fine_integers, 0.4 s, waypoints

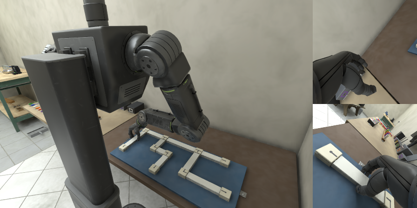R 245 119 13, 1 1 -100, 0 100 1, 27, tips 12 17 104, 21 56 105, 6 56 104, -9 36 47, -18 35 43. L 359 321 140, 0 0 -100, -97 26 0, 50, tips 13 -8 104, 20 -70 105, 6 -70 105, -8 -34 55, -18 -33 50. Base. Camera -282 -465 580, 72 56 -42, 60 -80 -5
24453,11917,1251,34,31358,100,2673,1209,1673,10436,2105,5595,10525,590,5616,10435,-887,3558,4720,-1836,3534,4256,35923,32092,14016,19145,-24900,4,4995,1257,-756,10444,2014,-7005,10489,555,-7018,10480,-805,-3367,5518,-1810,-3306,5012,0,0,0

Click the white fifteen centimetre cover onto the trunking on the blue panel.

24453,11917,4251,6,31364,228,4352,1206,788,10431,2104,6926,10529,592,6949,10449,-887,3458,5120,-1777,3440,4348,35849,32046,14098,19150,-24909,-4,5051,1274,-783,10438,2012,-7022,10490,550,-7062,10473,-807,-3382,5525,-1795,-3308,5022,15,39,-11
